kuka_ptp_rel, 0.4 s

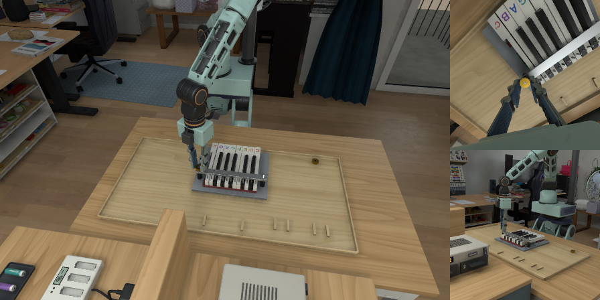R joints -40 45 -49 109 45 48 170, 499 24 88, 0 0 -100, 39 92 0, 25. Torso joints 320. Base. Camera 1160 209 779, -73 -10 -68, -15 99 0

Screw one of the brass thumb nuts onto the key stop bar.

PTP_REL {A1 -3.44, A2 3.47, A3 -5.67, A4 0.09, A5 5.86, A6 3.28, A7 1.71}
GRIP(0.2)
